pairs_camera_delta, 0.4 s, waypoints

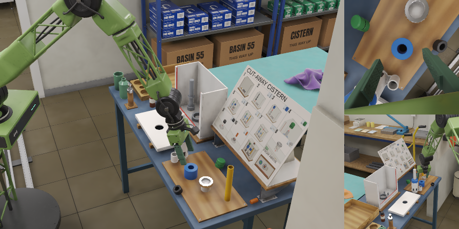R 59 161 1598, 29 85 45, -35 53 -78, 78. Base. Camera 1908, 0 -83 -56

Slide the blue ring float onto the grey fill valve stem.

position x=+0 y=+11 z=+7 rotation rx=-0.1 ry=-0.2 rz=+0.0 | base forward=+0 left=+0 turn_left=+0.0
